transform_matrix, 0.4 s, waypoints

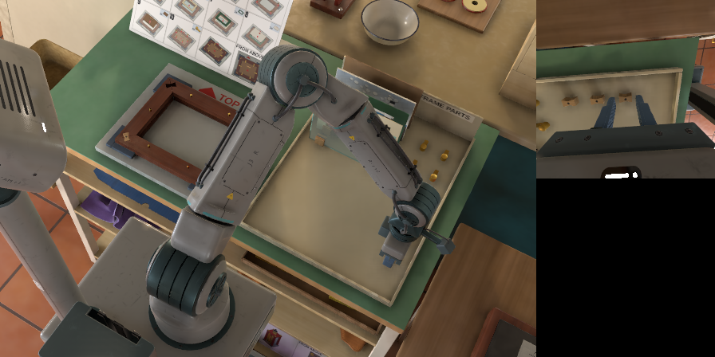R 400 -289 38, 0 0 -100, -100 0 0, 34. Base. Camera -280 -302 1319, 47 23 -85, 49 -87 4
matrix: -0.002 -1.000 -0.002 0.400 -1.000 0.002 0.002 -0.289 -0.002 0.002 -1.000 0.038; gripper: 0.034
base: 0.000 0.000 0.000

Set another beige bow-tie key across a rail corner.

matrix: -0.011 -1.000 -0.004 0.400 -1.000 0.011 0.007 -0.290 -0.007 0.004 -1.000 0.024
